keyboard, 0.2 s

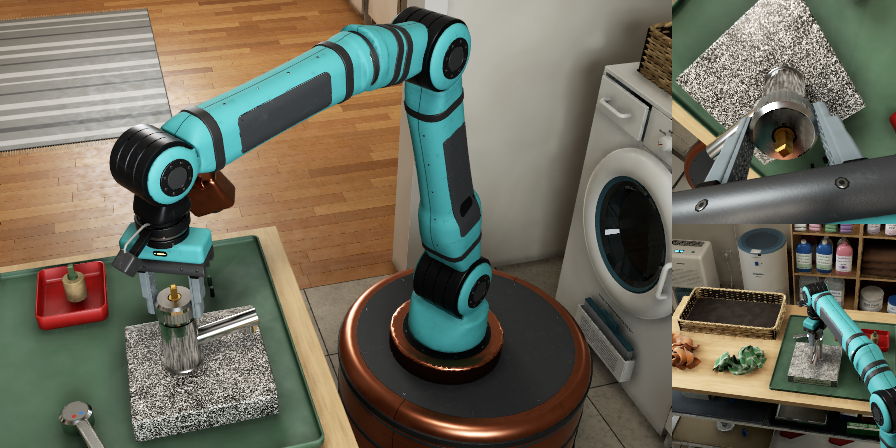R -217 711 832, 0 100 0, -99 0 15, 54. Camera 1712, 0 57 82, 100 -1 0

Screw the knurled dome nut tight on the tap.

> q17 z11
